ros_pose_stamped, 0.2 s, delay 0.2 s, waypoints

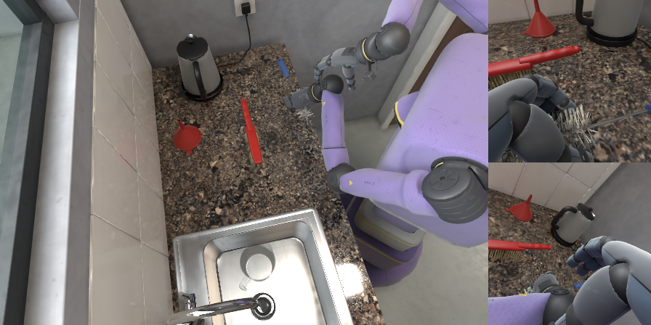R 410 58 1252, 0 0 -100, 100 0 0, 83, tips 17 -11 104, 26 92 107, 7 92 107. L 544 -3 1017, 27 -52 -81, -61 -74 27, 47, tips 17 -10 106, 26 -73 107, 7 -73 107. Camera 248 679 1971, 30 -33 -90, -83 -55 -7
right_pose: {position: {x: 0.4097, y: 0.0583, z: 1.2521}, orientation: {x: -0.707, y: -0.707, z: 0.000, w: 0.000}}
right_gripper: {position: 0.0826}
right_thumb: {thumb_x: 0.0167, thumb_y: -0.0108, thumb_z: 0.1042}
right_index: {index_x: 0.0263, index_y: 0.0918, index_z: 0.1066}
right_middle: {middle_x: 0.0072, middle_y: 0.0918, middle_z: 0.1066}
left_pose: {position: {x: 0.5444, y: -0.0033, z: 1.0169}, orientation: {x: 0.909, y: -0.285, z: 0.215, w: 0.216}}
left_gripper: {position: 0.0469}
left_thumb: {thumb_x: 0.0167, thumb_y: -0.0103, thumb_z: 0.1057}
left_index: {index_x: 0.0263, index_y: -0.0727, index_z: 0.1066}
left_middle: {middle_x: 0.0072, middle_y: -0.0728, middle_z: 0.1066}

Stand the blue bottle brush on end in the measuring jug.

right_pose: {position: {x: 0.4100, y: 0.0589, z: 1.2520}, orientation: {x: -0.707, y: -0.707, z: 0.001, w: 0.000}}
left_pose: {position: {x: 0.5438, y: -0.0008, z: 1.0255}, orientation: {x: 0.907, y: -0.289, z: 0.215, w: 0.217}}
left_gripper: {position: 0.0326}
left_thumb: {thumb_x: 0.0190, thumb_y: -0.0432, thumb_z: 0.0974}
left_index: {index_x: 0.0263, index_y: -0.0479, index_z: 0.1005}
left_middle: {middle_x: 0.0072, middle_y: -0.0589, middle_z: 0.1045}
